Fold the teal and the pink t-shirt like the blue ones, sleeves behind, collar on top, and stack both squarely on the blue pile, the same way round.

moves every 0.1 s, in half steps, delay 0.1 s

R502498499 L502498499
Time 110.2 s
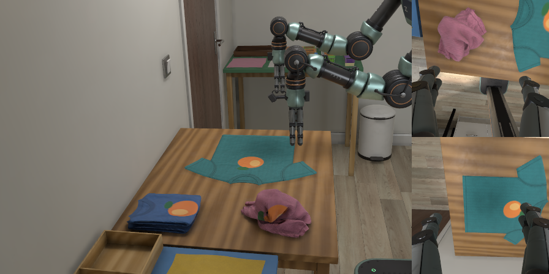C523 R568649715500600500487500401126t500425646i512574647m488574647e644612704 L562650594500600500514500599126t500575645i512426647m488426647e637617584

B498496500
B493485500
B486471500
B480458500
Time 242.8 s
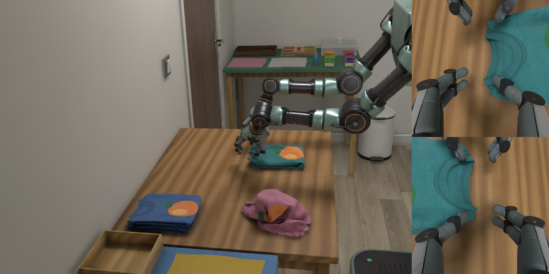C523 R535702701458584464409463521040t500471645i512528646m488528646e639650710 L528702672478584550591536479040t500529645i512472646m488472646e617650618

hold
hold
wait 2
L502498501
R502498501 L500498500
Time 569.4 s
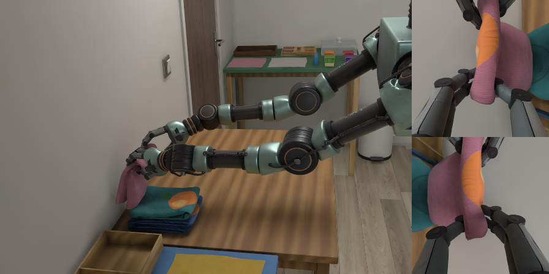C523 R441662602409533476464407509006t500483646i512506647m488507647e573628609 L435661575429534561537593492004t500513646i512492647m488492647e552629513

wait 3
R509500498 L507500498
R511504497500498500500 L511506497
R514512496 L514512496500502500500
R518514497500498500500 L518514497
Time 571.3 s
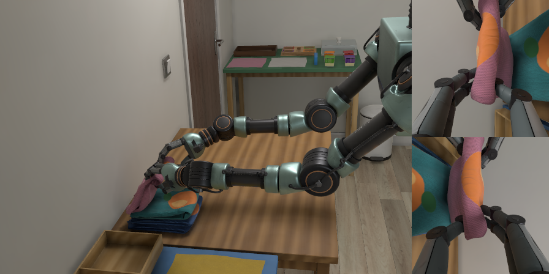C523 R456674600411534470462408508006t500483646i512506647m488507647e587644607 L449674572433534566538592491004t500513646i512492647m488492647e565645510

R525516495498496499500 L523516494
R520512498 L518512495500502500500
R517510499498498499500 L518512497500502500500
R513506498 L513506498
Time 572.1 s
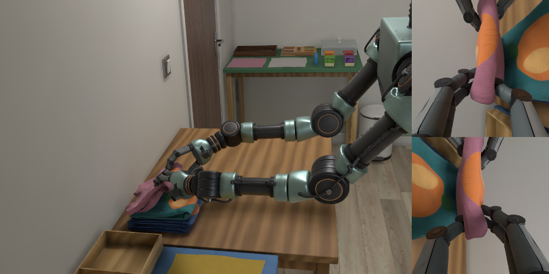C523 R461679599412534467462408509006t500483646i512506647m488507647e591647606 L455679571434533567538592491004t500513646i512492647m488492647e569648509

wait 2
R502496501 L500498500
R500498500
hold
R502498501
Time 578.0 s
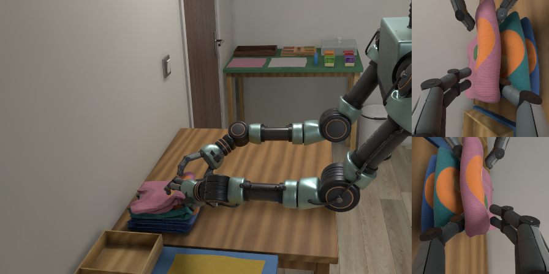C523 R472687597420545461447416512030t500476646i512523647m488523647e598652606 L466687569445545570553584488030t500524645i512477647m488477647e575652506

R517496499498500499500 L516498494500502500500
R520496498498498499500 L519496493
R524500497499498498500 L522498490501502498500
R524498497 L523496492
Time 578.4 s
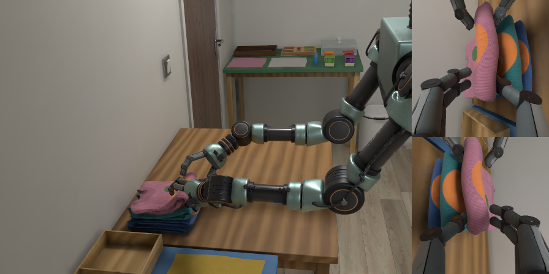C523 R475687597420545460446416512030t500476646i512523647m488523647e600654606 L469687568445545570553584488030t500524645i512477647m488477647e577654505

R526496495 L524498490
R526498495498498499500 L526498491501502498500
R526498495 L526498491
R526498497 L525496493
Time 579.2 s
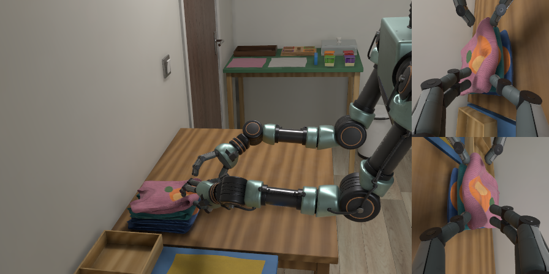C523 R486687595421546459446417512030t500476646i512523647m488523647e610659604 L479687564447546571554583487030t500524645i512477647m488477647e587659503

R525494495501500498500 L525496493
R525494495 L525494493501500498500
R524492497 L523492492
R520492496 L518490495
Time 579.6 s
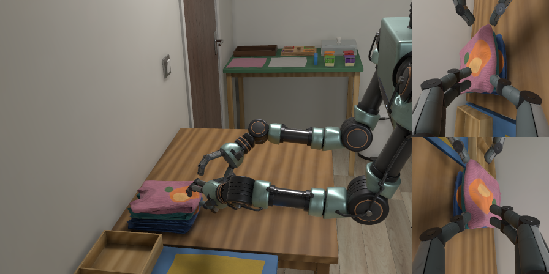C523 R491686594422546459445418512030t500476646i512523647m488523647e615660602 L483686563447546571555582487030t500524645i512477647m488477647e592661502

R516492496 L516492496
R511494497499500498500 L511494497498500499500
L507496498
R504498499500500500500
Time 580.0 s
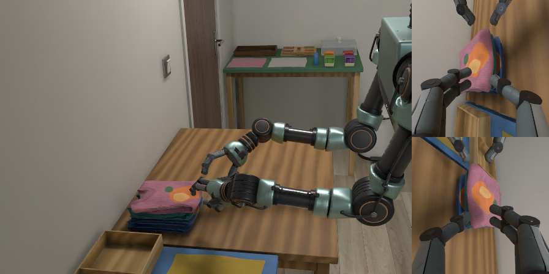C523 R493685594422547459444418513030t500476646i512523647m488523647e616661602 L486685562447547571555582487030t500524645i512477647m488477647e594661502

hold
hold
R506494500t500496500i500504500m500504500 L505496497501500498500t500504500i500495500m500495500
R508492500501500498500t500488500i500512500m500512500 L508494494501498498500t500513500i500487500m500487500
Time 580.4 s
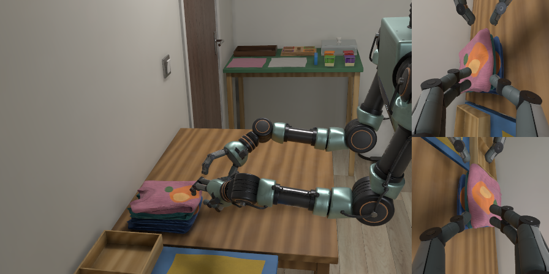C523 R493685594422547459444418513031t500475646i512523647m488523647e617661602 L486685562448547571556582487031t500525645i512477647m488477647e594661502

R514490502499502496500t500480500i500520500m500520500 L511490491499498498500t500521500i500479500m500479500
R516490503499502496500t500475500i500525500m500525500 L513488491497498497500t500526500i500474500m500474500
R518488503501502496500t500475500i500528500m500528500 L514486489497498495500t500526500i500472500m500472500
R520486504502502494500t500473499i500528499m500528499 L516488488497498495500t500527500i500474500m500476500
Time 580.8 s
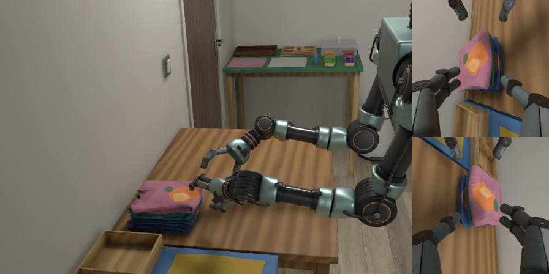C523 R496684595423549460442420513082t500450646i512549647m488549647e619662601 L488684560448549569558580487084t500552646i512450647m488450647e596662502

R520486504500502494500t500477500i500525499m500525499 L517486486497498495500t500523500i500476499m500480500
R520486504500502494500t500483499 L516486488497498495500t500513500
R520486504500502494500t500492500 L516486488497498495500m500490499
R520486504500502494500t500496499 L516486488497498495500t500504499
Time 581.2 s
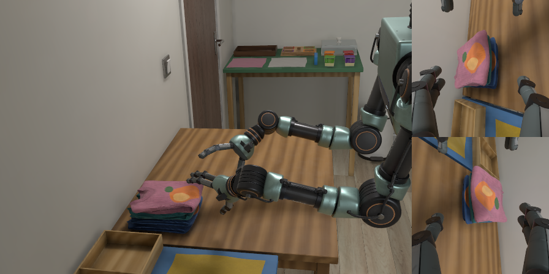C523 R500681596425553461438422514126t500426646i512574646m488574646e621662601 L491681558449553568561578486126t500573646i512427646m488429647e598662501

R520486504t500499500 L517486486497498495500t500503499
R520486504499502496500 L514486488497498495500t500502500
R520486504500502494500 L514486488497498495500
R519484506500502494500 L514484488497498495500
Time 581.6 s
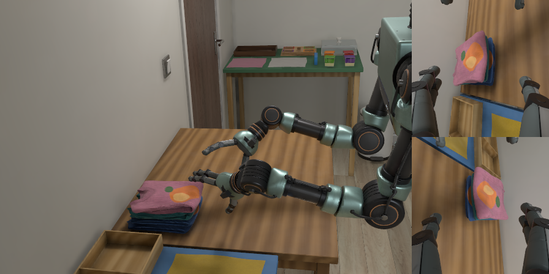C523 R504679597426556462436425515126t500425646i512574646m488574646e623663601 L494679555450556566564575486126t500576645i512426646m488426646e600663500

R519486506502502494500 L517486486497498495500
R520486504502502494500 L516484488497498497500
R520484504501502496500 L514486488497498497500
R520486504501502496500 L514486488497498497500
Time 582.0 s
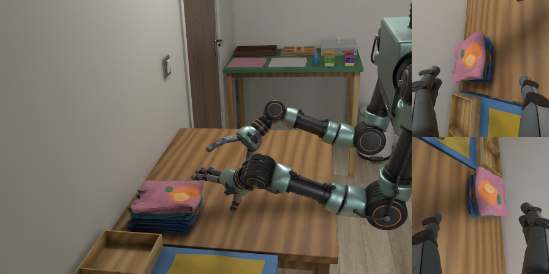C523 R507676598428559464433427515126t500425646i512574646m488574646e624663601 L497676553450559564567573485126t500575646i512426646m488426646e601663500

R520486504502502494500 L515486486497498495500
R518486503502502494500 L514486488497498495500
R517484505502502494500 L514484488497498497500
R519484506501502496500 L514484488497498497500
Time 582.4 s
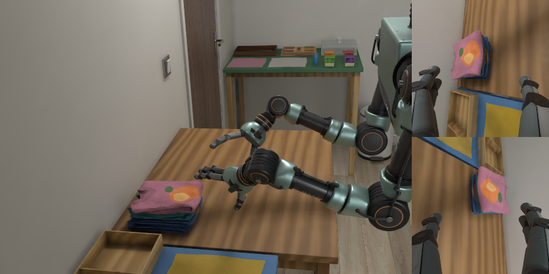C523 R510674599429562465431429515126t500425646i512574646m488574646e625663601 L499674550451561562569571485126t500575646i512426646m488426646e602663499

R519484506501502496500 L517484486495498496500
R519486506502502494500 L515486486495498496500
R519486506502502494500 L514486488497498497500
R517486505501502496500 L512486487497498495500
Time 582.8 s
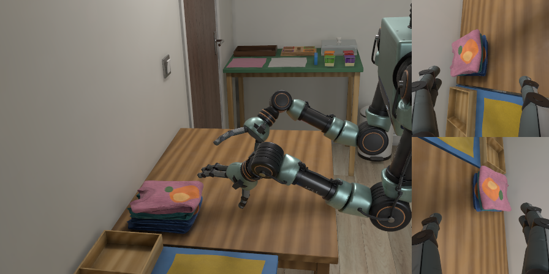C523 R515671600431565467428432516126t500425646i512574646m488574646e626663601 L502671547452565559571568484126t500575646i512426646m488426646e603663498

R517484505501502496500 L512484487497498495500
R519484506502502494500 L515484486497498497500
R517486505502502494500 L514486488497498497500
R515488505501502496500 L512488489497498497500
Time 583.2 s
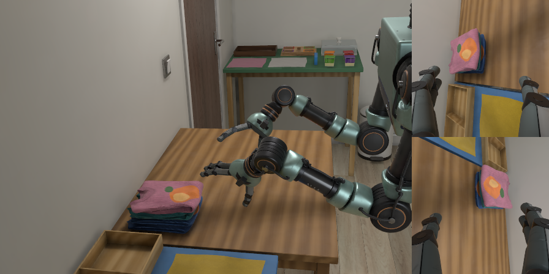C523 R518668602433568469426434516126t500425646i512574646m488574646e626663602 L505668545453567557573566483126t500575646i512426646m488426646e603664497

R513488504501502498500 L509488492
R510492503501502498500 L506492493498498499500
L506494495
hold
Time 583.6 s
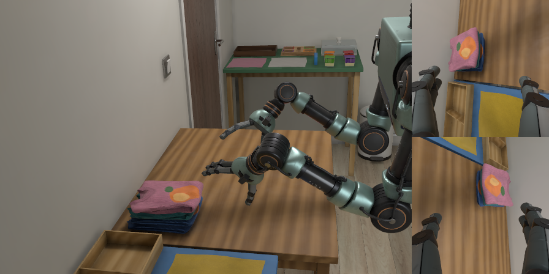C523 R520667602434569470425436517126t500425646i512574646m488574646e627664602 L506667543453569555574565483126t500575646i512426646m488426646e603664497

R502498499
hold
hold
hold
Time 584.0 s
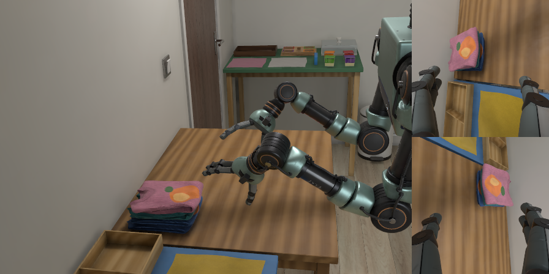C523 R520667602434569470425435517126t500425646i512574646m488574646e627664602 L506667543453569555574565483126t500575646i512426646m488426646e603664497

hold
hold
hold
hold
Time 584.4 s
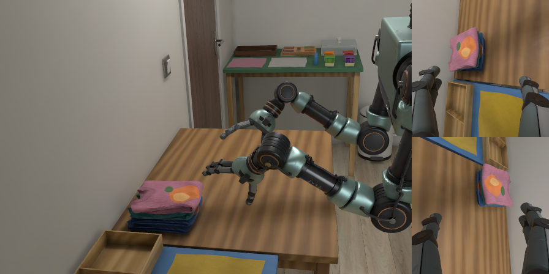C523 R520667602434569470426435517126t500425646i512574646m488574646e627664602 L506667543453569555574565483126t500575646i512426646m488426646e603664497

done
